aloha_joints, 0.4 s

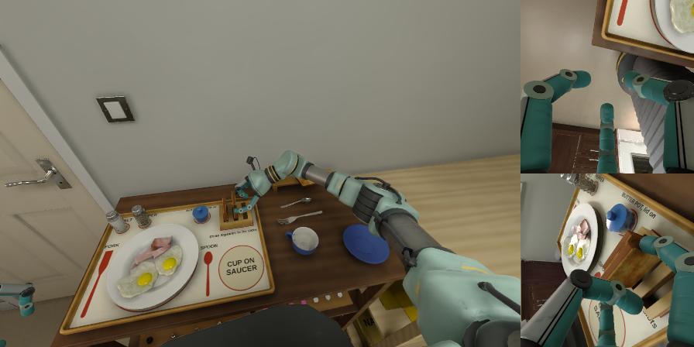R joints 62 30 -69 64 -75 67 -95, 611 -59 124, 8 86 -51, -4 -50 -86, 68, tips 0 28 101, 42 24 147, -43 24 148. L joints 75 84 -74 127 -127 111 -46, 337 413 188, 1 0 -100, 61 -79 0, 44, tips 0 30 147, 26 -15 147, -26 -15 147. Torso joints 465. Base. Head -15 40. Camera 108 -21 651, 74 -20 -65, -27 -96 0
[1.305, 1.469, -1.299, 2.216, -2.224, 1.933, -0.799, 0.31, 0.000, 0.030, 0.147, 0.026, -0.015, 0.147, -0.026, -0.015, 0.147, 1.085, 0.531, -1.213, 1.109, -1.303, 1.164, -1.650, 0.48, 0.000, 0.028, 0.101, 0.042, 0.024, 0.147, -0.043, 0.024, 0.148, 0.465, 0.000, 0.000, 0.000, -0.270, 0.698]

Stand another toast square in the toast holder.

[1.305, 1.469, -1.299, 2.216, -2.224, 1.933, -0.799, 0.31, 0.000, 0.029, 0.146, 0.025, -0.015, 0.147, -0.026, -0.015, 0.147, 1.048, 0.500, -1.208, 1.037, -1.293, 1.168, -1.726, 0.38, 0.000, 0.028, 0.102, 0.036, 0.023, 0.147, -0.037, 0.023, 0.147, 0.465, 0.000, 0.000, 0.000, -0.270, 0.696]
